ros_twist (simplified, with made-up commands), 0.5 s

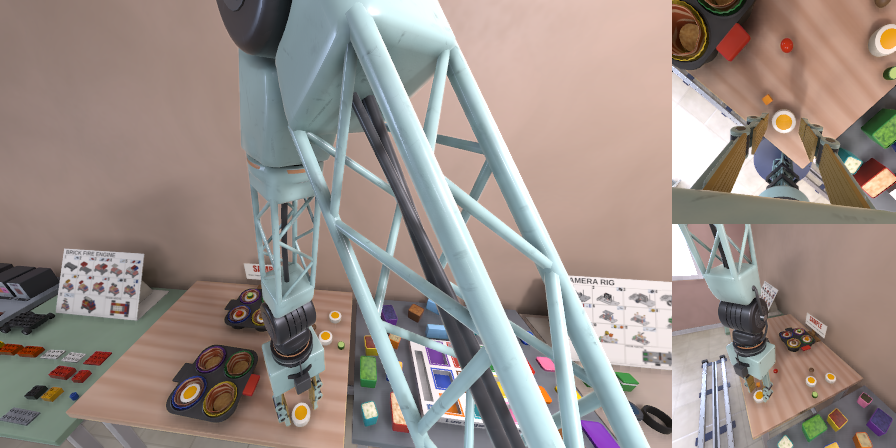R 383 353 902, 0 0 -100, 58 -81 0, 62. Base. Camera 71 221 1597, 89 11 -44, 12 -99 0

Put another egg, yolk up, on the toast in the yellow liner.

twist: {linear: {x: 0.000, y: 0.000, z: -0.028}, angular: {x: 0.00, y: 0.00, z: 0.00}}
gripper: {position: 0.062}
cmd_vel: {linear: {x: 0.000, y: 0.000}, angular: {z: 0.000}}
